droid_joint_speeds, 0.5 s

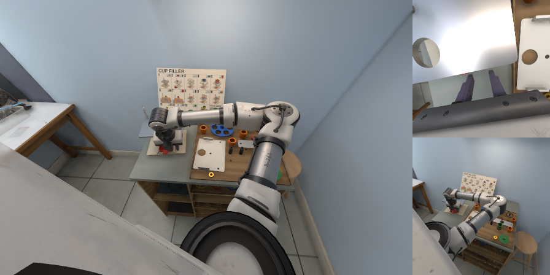R joints 10 98 -93 123 -98 81 85, 541 343 881, 19 12 -97, 48 -88 -1, 34. Torso joints 608. Base. Camera 242 33 1398, 61 28 -74, 41 -91 0

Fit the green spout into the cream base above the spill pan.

[0.65, 0.03, 0.13, 0.14, 0.24, 0.01, -0.53, 0.50, 0.000, 0.000, 0.000, 0.000]
